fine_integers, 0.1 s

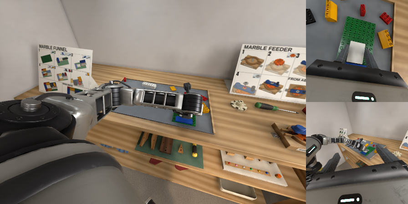R 370 -212 1134, 18 98 -10, 98 -18 1, 110. L 515 215 839, 59 30 -75, 45 -89 0, 47. Base. Head 43 40. Camera 102 58 1238, 56 52 -64, 68 -74 0
37034,-21207,113371,-14121,-11936,-12974,11000,51456,21530,83886,-27196,-6474,-10215,4688,0,0,0,7440,7008

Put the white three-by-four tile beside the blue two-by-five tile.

37033,-21208,113372,-14120,-11937,-12975,11000,51415,21424,83522,-27201,-6471,-10207,3637,-15,2,4,7417,7003
